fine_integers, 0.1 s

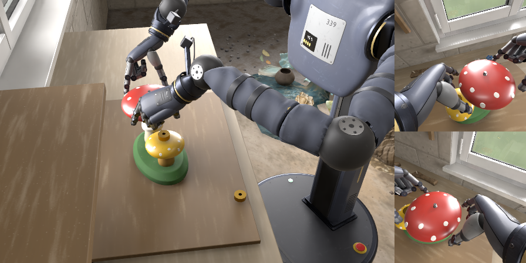R 522 -212 174, 11 41 -91, 97 -26 0, 65, tips 13 -8 124, 13 100 125, 6 45 67, -10 42 58, -22 41 53. L 557 -77 173, -11 -41 -90, -97 26 0, 64, tips 13 6 124, 13 -100 125, 7 -44 67, -10 -42 59, -21 -40 53. Base. Camera 859 674 793, -38 -67 -64, -87 50 -1
52156,-21234,17400,-22483,-17234,-5009,6499,1263,-767,12400,1322,10003,12517,615,4462,6662,-1035,4158,5819,-2203,4085,5292,55684,-7675,17301,16825,-21997,3791,6351,1333,647,12438,1345,-10045,12500,670,-4362,6739,-1007,-4179,5932,-2139,-3960,5346,0,0,0

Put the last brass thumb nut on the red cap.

52088,-21422,17396,-22486,-17228,-4997,6424,1388,-638,12466,1421,10009,12522,615,4462,7262,-1049,4101,6159,-2103,3985,5792,55759,-7441,17317,16831,-22001,3785,6205,1424,687,12442,1372,-9999,12495,670,-4362,7339,-1007,-4079,6432,-2168,-3943,5602,2,1,0
